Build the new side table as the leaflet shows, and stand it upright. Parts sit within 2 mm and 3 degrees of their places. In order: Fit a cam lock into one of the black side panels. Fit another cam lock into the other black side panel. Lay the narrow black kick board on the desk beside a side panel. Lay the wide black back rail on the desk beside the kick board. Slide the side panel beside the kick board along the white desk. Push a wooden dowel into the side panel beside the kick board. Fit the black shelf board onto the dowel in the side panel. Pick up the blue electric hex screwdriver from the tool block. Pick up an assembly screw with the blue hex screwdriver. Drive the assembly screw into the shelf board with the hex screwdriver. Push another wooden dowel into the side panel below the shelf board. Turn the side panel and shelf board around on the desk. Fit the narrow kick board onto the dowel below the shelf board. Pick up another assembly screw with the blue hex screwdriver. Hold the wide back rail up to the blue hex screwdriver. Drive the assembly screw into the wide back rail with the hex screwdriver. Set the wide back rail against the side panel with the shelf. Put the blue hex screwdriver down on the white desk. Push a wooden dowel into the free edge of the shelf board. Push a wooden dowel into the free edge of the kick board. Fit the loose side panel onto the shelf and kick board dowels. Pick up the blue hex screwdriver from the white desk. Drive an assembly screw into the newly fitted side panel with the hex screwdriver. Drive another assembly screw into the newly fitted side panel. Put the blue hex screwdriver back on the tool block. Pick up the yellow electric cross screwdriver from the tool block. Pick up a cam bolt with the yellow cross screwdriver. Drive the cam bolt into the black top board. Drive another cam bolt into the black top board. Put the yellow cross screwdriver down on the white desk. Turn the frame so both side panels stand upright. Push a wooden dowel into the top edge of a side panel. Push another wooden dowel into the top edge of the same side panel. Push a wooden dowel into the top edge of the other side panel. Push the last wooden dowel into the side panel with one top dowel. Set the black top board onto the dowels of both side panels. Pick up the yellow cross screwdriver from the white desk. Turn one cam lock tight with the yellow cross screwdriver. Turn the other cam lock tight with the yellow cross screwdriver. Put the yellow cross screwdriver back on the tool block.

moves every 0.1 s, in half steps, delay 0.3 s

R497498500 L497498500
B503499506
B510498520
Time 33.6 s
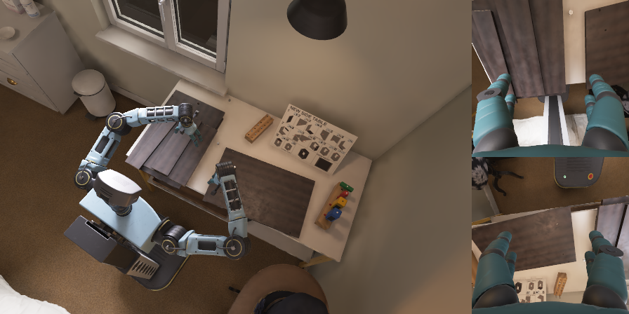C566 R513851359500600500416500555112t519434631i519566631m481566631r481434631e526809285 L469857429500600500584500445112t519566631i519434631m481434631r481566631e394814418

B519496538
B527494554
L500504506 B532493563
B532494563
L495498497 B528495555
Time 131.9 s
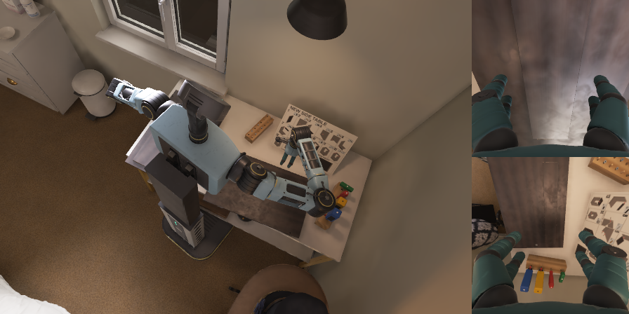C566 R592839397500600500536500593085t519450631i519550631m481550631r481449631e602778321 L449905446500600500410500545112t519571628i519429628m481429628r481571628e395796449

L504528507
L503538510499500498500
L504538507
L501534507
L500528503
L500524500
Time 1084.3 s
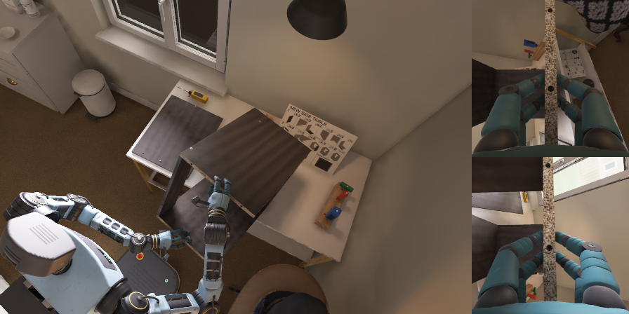C566 R508771337506539592532412535007t519487630i519511630m481511631r481488631e496804234 L475863301590539517468588466007t519512630i519489631m481489630r481512631e358826325

B506505494
B506505494
B507505493
B508506493
B508507492
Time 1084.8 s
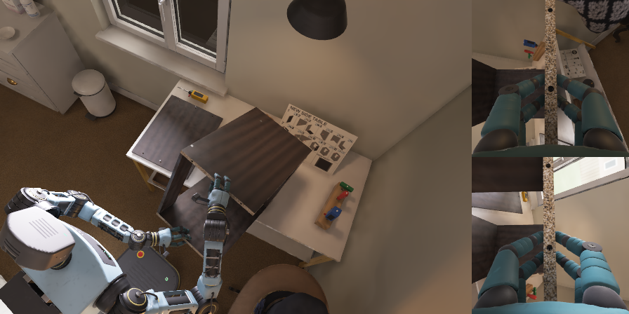C566 R508771340507539592532412535007t519487630i519511630m481511631r481488631e496804236 L474863303591539515468588465007t519512630i519488631m481489630r481512631e358826329

B508507493
B509507492
B509507492
B509507492
B509507492
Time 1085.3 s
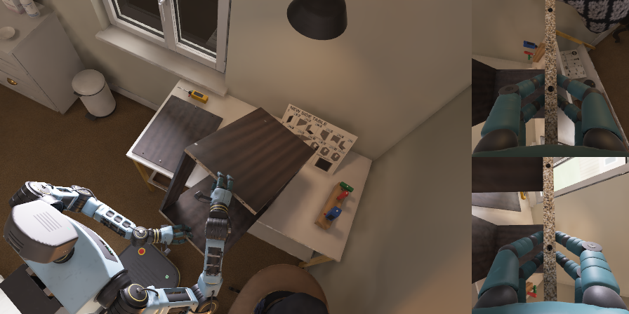C566 R510771341509539592533412534007t519487630i519511630m481511631r481488631e495804238 L476863306591539513467588466007t519512630i519489631m481489630r481512631e360826334

B509507492
B509507492
B508507493
B508507493
B507506493
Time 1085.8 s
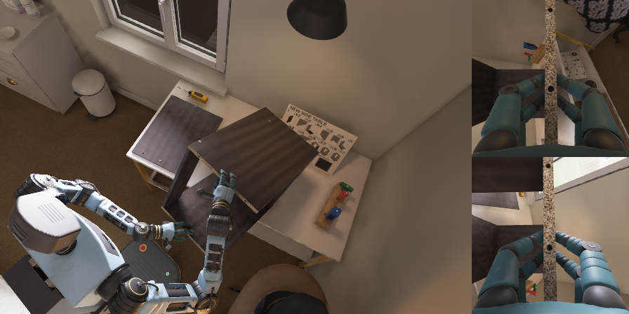C566 R513771344512539591534412533007t519487630i519511630m481511631r481488631e495804240 L477863309591539510466588467007t519512630i519489631m481489630r481512631e363826341

B507505493
B506505494
B506505495
B505504495
B505503496
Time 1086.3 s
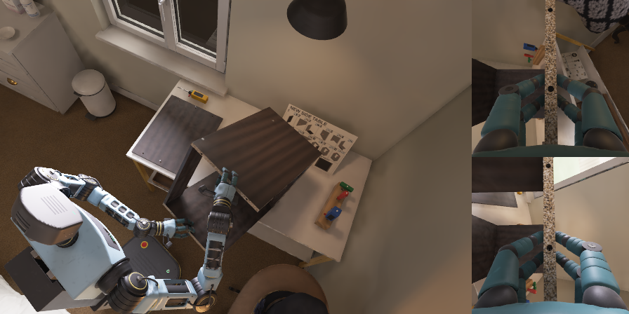C566 R515771346514539591535412532007t519487630i519511630m481511631r481488631e495804243 L478863312592539508465588468007t519512630i519489631m481489630r481512631e365826346

B504503497
B503503497
hold
B501501499
hold
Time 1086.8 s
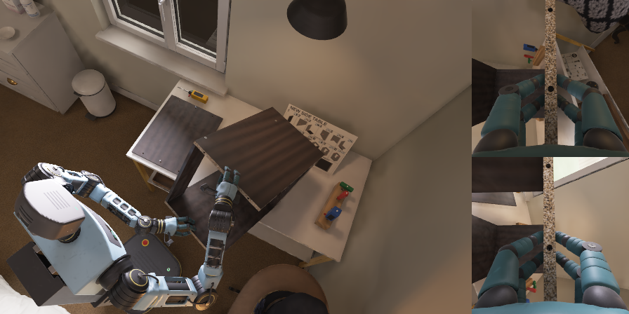C566 R517771347516539591535412532007t519487630i519511630m481511631r481488631e495804244 L479863314592539506465588469007t519512630i519489631m481489630r481512631e366826350

hold
hold
B501500499
B502501498
hold
B502502499
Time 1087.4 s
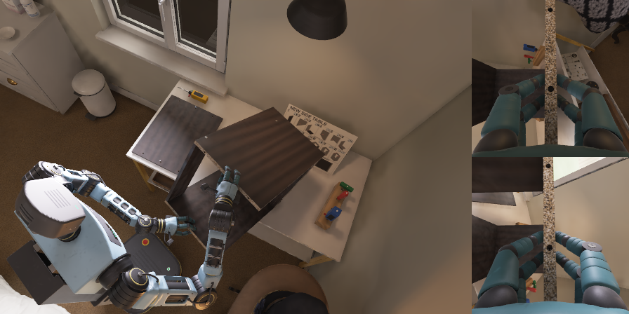C566 R517771347516539591536412532007t519487630i519511630m481511631r481488631e494804245 L480863314592539506464588469007t519512630i519489631m481489630r481512631e367826351

B502502498
B502502498
B502502498
B503502497
B503502497
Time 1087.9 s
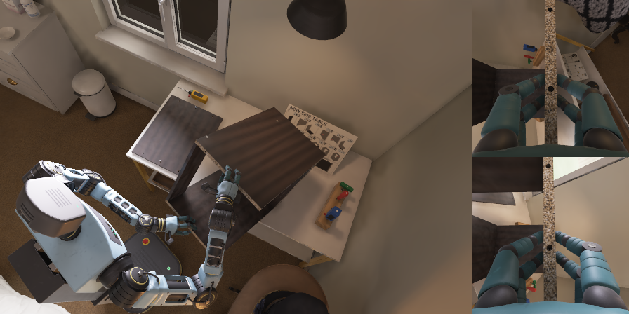C566 R517771347517539591536412531007t519487630i519511630m481511631r481488631e494804245 L480863315592539506464588469007t519512630i519489631m481489630r481512631e367826352

Lm500547453 B503502497
B504503497
B504503496
B504503496
B504503497
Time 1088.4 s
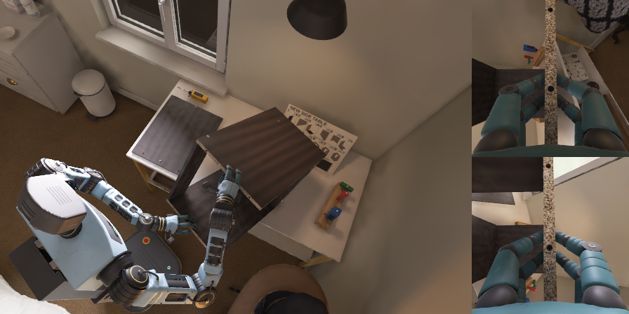C566 R518771348517539590536412531007t519487630i519511630m481511631r481488631e494804246 L481863316592539505464588469007t519512630i519489631m481489630r481512631e368826354

B504504497
B504504496
B504504496
B504503496
B505503496
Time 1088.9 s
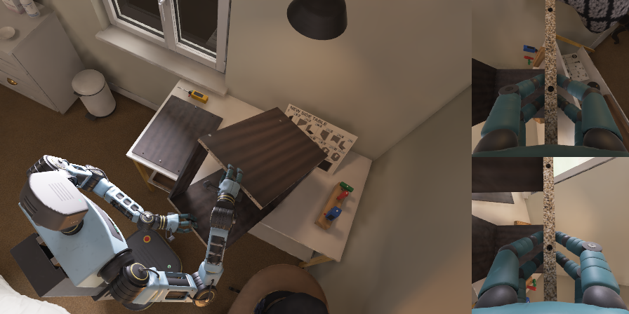C566 R519771349518539590536412531007t519487630i519511630m481511631r481488631e494804247 L481863317592539504464588470007t519512630i519488631m481489630r481512631e369826357

B505503495
B505504496
B504504496
B504504496
B504504496
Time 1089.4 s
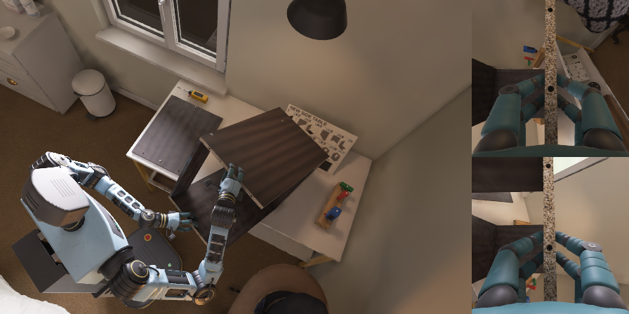C566 R521771350520539590537412530007t519487630i519511630m481511631r481488631e494804249 L482863318592539502463588470007t519512630i519488631m481489630r481512631e371826360

B505504496
B505503496
B504503496
B504503496
B504503496
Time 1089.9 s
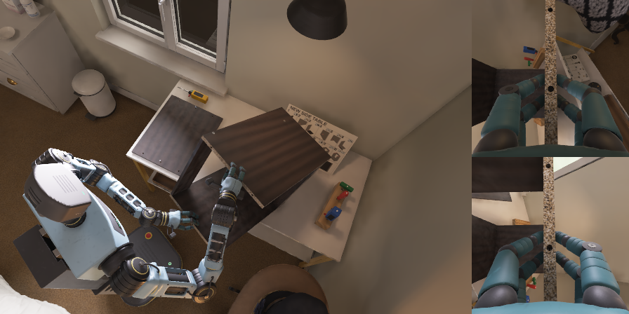C566 R522771351521539590537412530007t519487630i519511630m481511631r481488631e494804250 L483863320592539501463588471007t519512630i519489631m481489630r481512631e372826363

B504503497
B503503497
B503503497
B503503497
B503502497
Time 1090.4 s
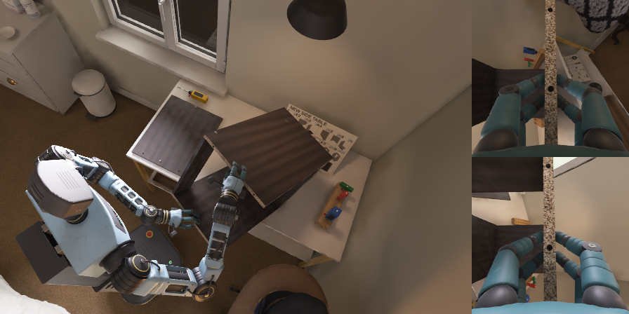C566 R524771352522539589538412529007t519487630i519511630m481511631r481488631e494804251 L484863321592539500462588471007t519512630i519488631m481489630r481512631e374826366

B503502497
B503502498
B502502498
B502501498
hold
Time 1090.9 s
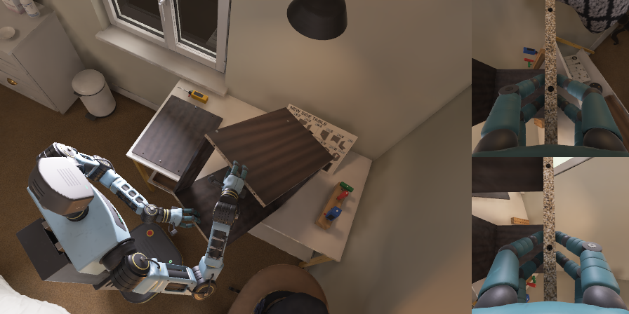C566 R524771352523539589538412529007t519487630i519511630m481511631r481488631e494804252 L485863323592539499462588472007t519512630i519488631m481489630r481512631e375826368

B501501499
hold
B501501499
hold
B503502498
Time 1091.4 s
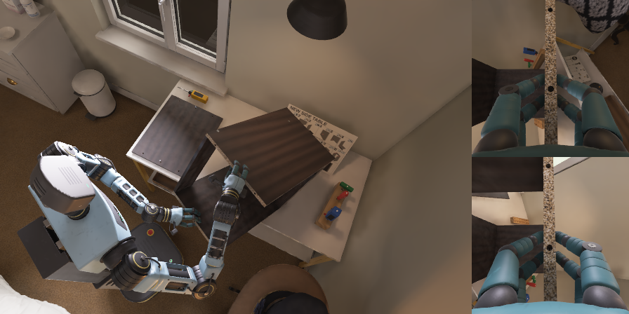C566 R525771353524539589538412529007t519487630i519511630m481511631r481488631e494804253 L485863323592539498462588472007t519512630i519488631m481489630r481512631e376826369

B510508491
B517514484
B519515483
B511509490
B504503497
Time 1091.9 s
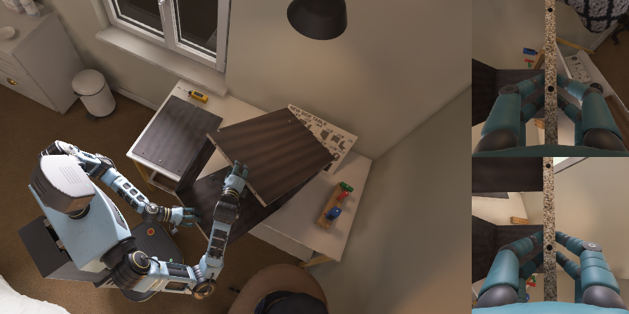C566 R526771353524539589538412528007t519487630i519511630m481511631r481488631e494804254 L485863323592539497462588473007t519512630i519488631m481489630r481512631e377826372

B501501500
B501501499
B502502497
B503503496
B505504496
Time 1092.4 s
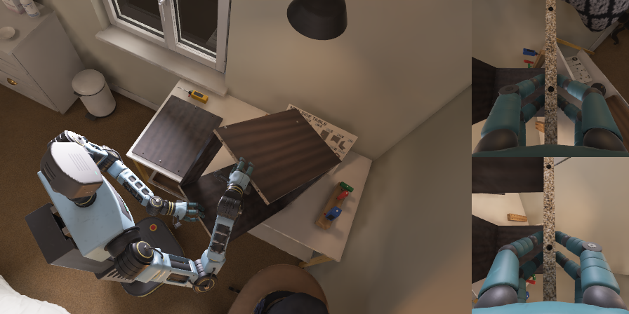C566 R530771355528539588540412527007t519487630i519511630m481511631r481488631e494804257 L489863328592539494461588474007t519512630i519489631m481489630r481512631e381826379

B505504495
B506504495
B506505494
B507506494
B508506493
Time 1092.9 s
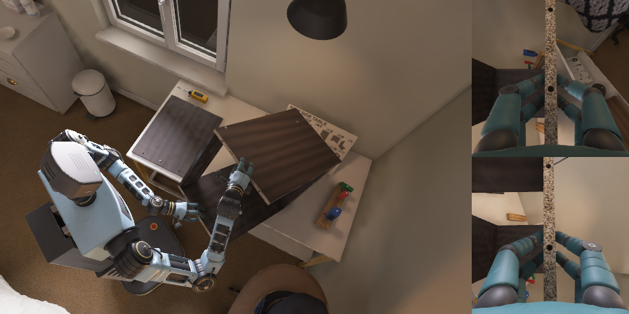C566 R531771356529539587540412526007t519487630i519511630m481511631r481488631e494804258 L489863329592539493460588474007t519512630i519489631m481489630r481512631e382826381

B508506493
B508507492
B509507492
B509507492
B509507492
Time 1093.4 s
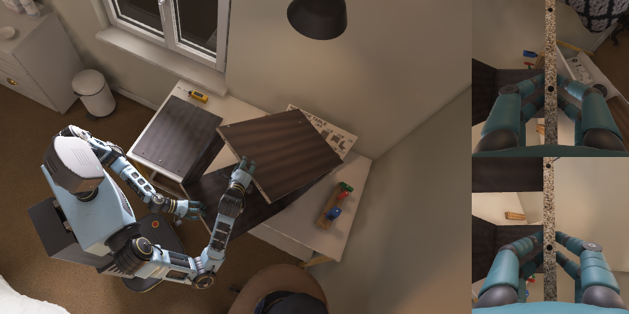C566 R533771357531539587540412526007t519487630i519511630m481511631r481488631e494804260 L491863331592539491460588475007t519512630i519488631m481489630r481512631e385826386

B509507492
B509507492
B509507492
B508507492
B508507492
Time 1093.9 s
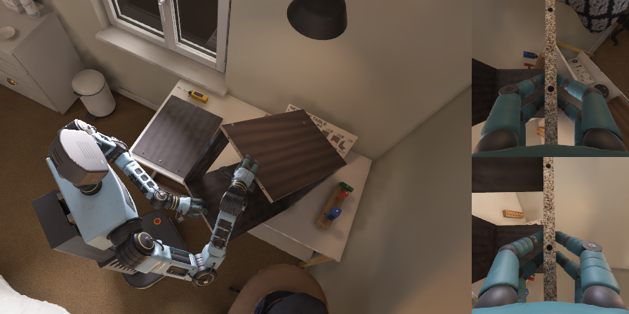C566 R535771359533539586541412524007t519487630i519511630m481511631r481488631e494804263 L493863333591539489459588476007t519512630i519489631m481489630r481512631e389826391

B508506493
B507506494
B506505494
B506505494
B506504495
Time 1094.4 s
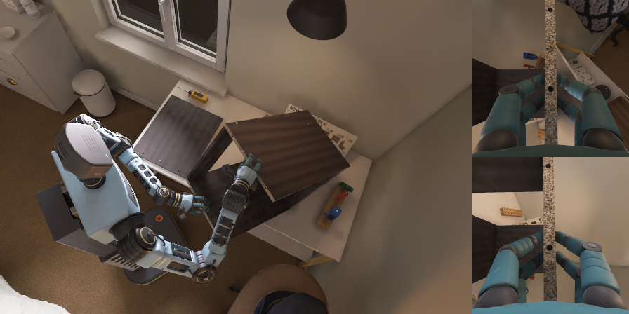C566 R539771360535539585542412523007t519487630i519511630m481511631r481488631e494804265 L495863336591539486458588477007t519512630i519489631m481489630r481512631e393826397

B505504496
B504503497
B503502497
B502502498
hold
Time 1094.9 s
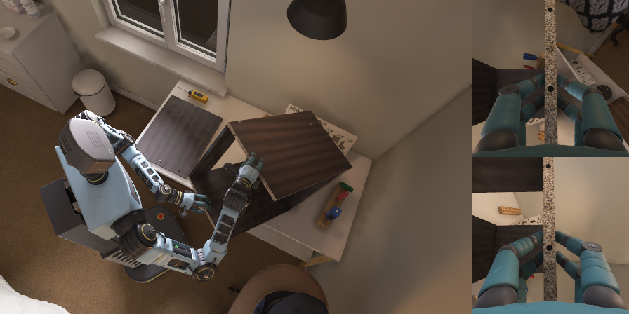C566 R541771361537539584542412522007t519487630i519511630m481511631r481488631e495804267 L497863338591539484458588478007t519512630i519488631m481489630r481512631e396826400

hold
hold
B501500499
hold
B501501499
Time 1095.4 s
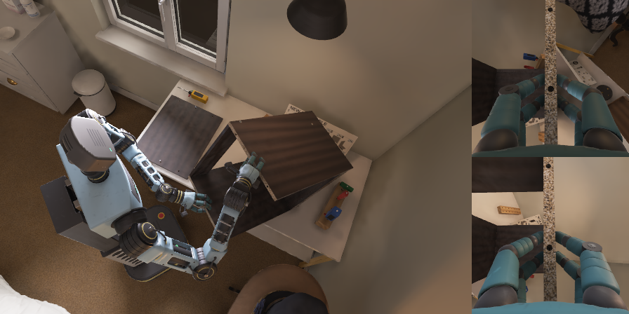C566 R541771362538539584542412522007t519487630i519511630m481511631r481488631e495804268 L497863339591539484458588478007t519512630i519488631m481489630r481512631e396826402

B501501499
B502502498
B502502498
B502502498
B503502498
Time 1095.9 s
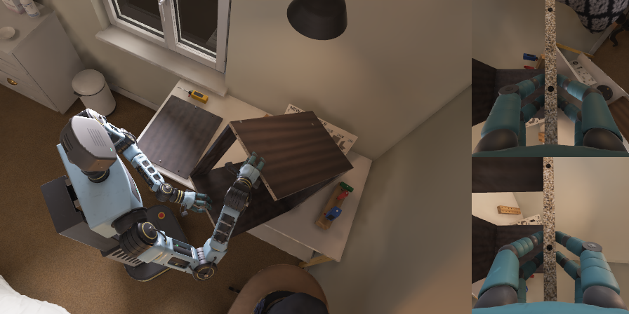C566 R542771362538539584542412522007t519487630i519511630m481511631r481488631e495804268 L497863339590539483458588478007t519512630i519488631m481489630r481512631e397826402

B503502497
B503502497
B503502497
B504503497
B504503497
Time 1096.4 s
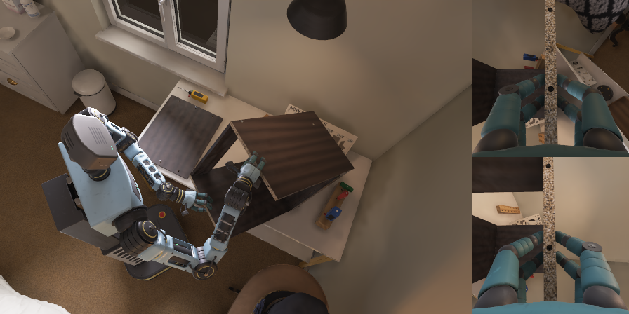C566 R542771362538539584542412522007t519487630i519511630m481511631r481488631e495804269 L498863340590539483458588479007t519512630i519488631m481489630r481512631e398826404

B504503497
B503503496
B504503496
B504504496
B504504496
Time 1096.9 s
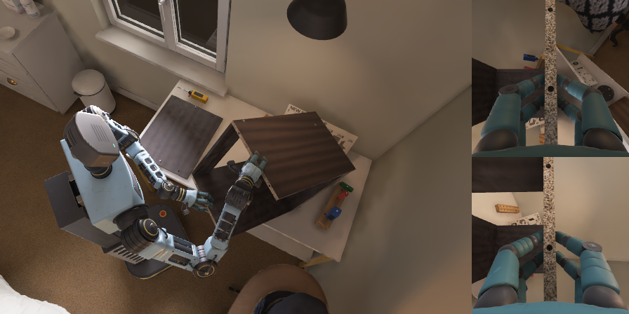C566 R544771363539539583543412521007t519487630i519511630m481511631r481488631e495804270 L499863341590539482457588479007t519512630i519488631m481489630r481512631e400826406

B504504496
B505503496
B505503496
B505503496
B504504496
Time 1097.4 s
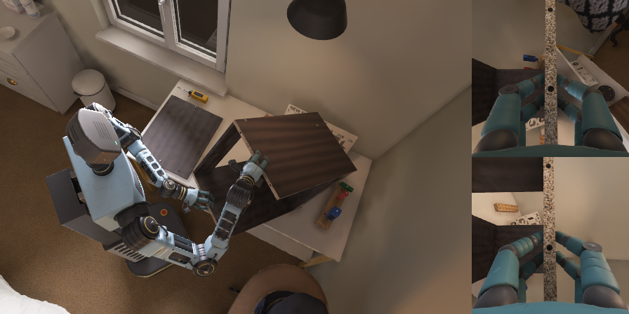C566 R545771363541539583543412521007t519487630i519511630m481511631r481488631e495804271 L500863342590539480457588480007t519512630i519488631m481489630r481512631e402826408

B504504496
B504504496
B505503496
B505503496
Lt499465474i500548449m500547454r500451449 B504503496
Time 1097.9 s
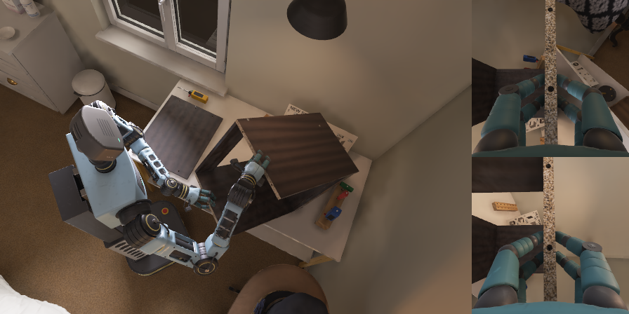C566 R547771364542539582543412520007t519487630i519511630m481511631r481488631e495804272 L502863343590539479457588481007t519512630i519489631m481489630r481512631e404826411

B504504496
B504504496
B504503496
B503503497
B503503497
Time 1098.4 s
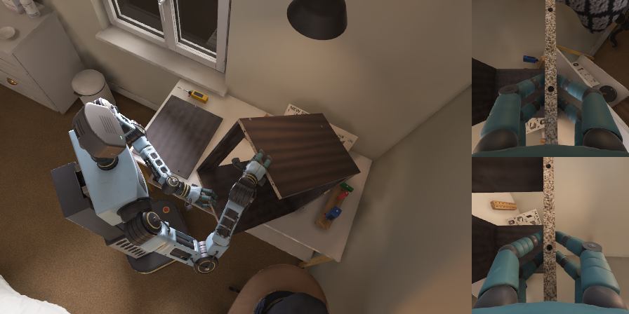C566 R548771364543539581544412519007t519487630i519511630m481511631r481488631e496804274 L503863344589539478457588481007t518512630i519489631m481489630r481512631e406826413

B503503497
B503502497
B503502497
B503502498
B503502498
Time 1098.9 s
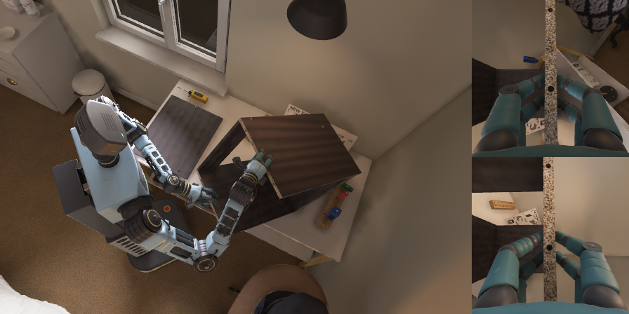C566 R549771365544539581544412519007t519487630i519511630m481511631r481488631e496804275 L503863345589539477456588481007t518512630i519489631m481489630r481512631e408826416

hold
B501501498
B501501499
B501501499
hold
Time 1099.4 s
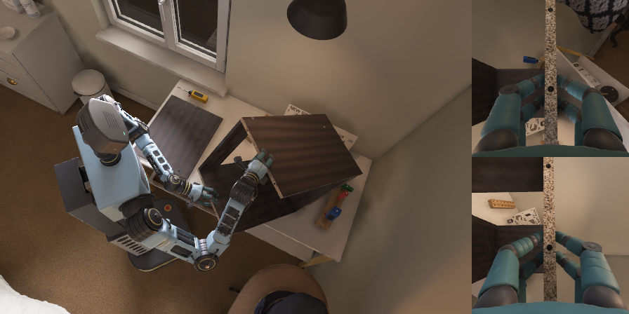C566 R550771365544539581544412519007t519487630i519511630m481511631r481488631e496804276 L504863346589539476456588482007t518512630i519489631m481489630r481512631e409826417

B501500499
B502501498
B508507492
B517514484
B523518479
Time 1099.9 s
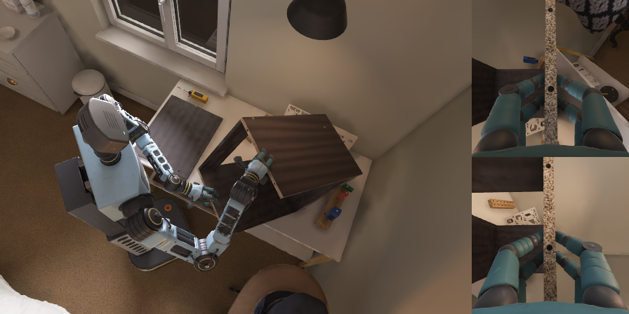C566 R551771365545539580544412518007t519487630i519511630m481511631r481488631e496804276 L505863346589539476456588482007t518512630i519489631m481489630r481512631e410826418

B519515483
hold
hold
hold
hold
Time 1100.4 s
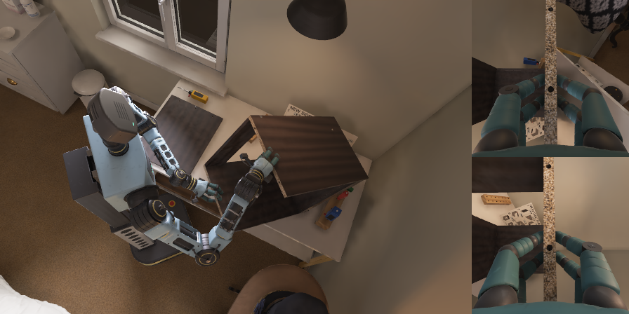C566 R557771367549539578545412516007t519487630i519511630m481511631r481488631e497804280 L510863352587539471455588484007t518512630i519489631m481489630r481512631e418826426

hold
hold
hold
hold
hold
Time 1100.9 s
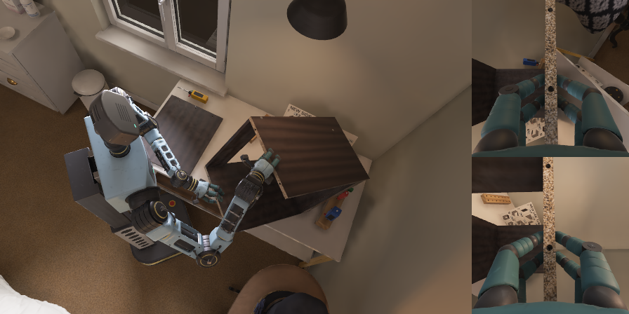C566 R557771366549539578545412516007t519487630i519511630m481511631r481488631e497804280 L511863349587539472455588485007t518512630i519489631m481489630r481512631e418826426

hold
hold
R500486497500502503500 L494488502500502503500
R506480498498506504500 L491478505498506504500
R512474498500508506500 L489468509498508507500
R514470498500510506500 L485460513498510507500
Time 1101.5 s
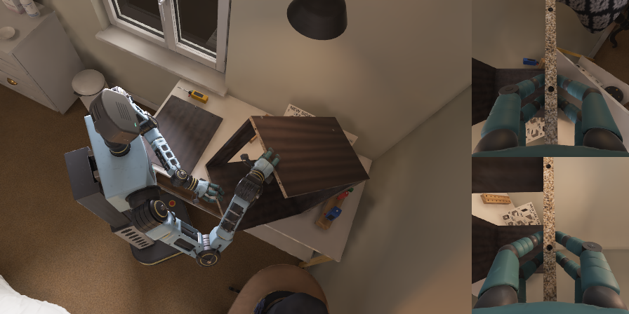C566 R557771366549539578545412516007t519487630i519511630m481511631r481488631e497804280 L511863350587539472455588484007t518512630i519489631m481489630r481512631e418826426

R516464497499512508500 L477450516496512508500
R516458494497516513500 L471438519496516508500
R522456492497518515500 L468428521496518511500
R528454490497520515500 L469424526496520514500
R532456489497522515500 L472422529497520515500
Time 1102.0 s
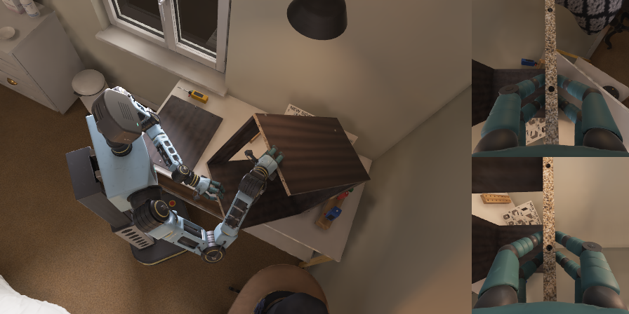C566 R561769368549542576549414516007t519487630i519511630m481511631r481488631e501801283 L511859352584543468450586485007t518512630i519489631m481489630r481512631e420825431

R532458489499522517500 L474420532497520515500e538438583
R532460489499522517500 L476420533497520515500
R531462487500520518500 L474420535497520515500
R530464486500520518500 L476420536497520518500
R527466485500520518500 L477420538499520517500
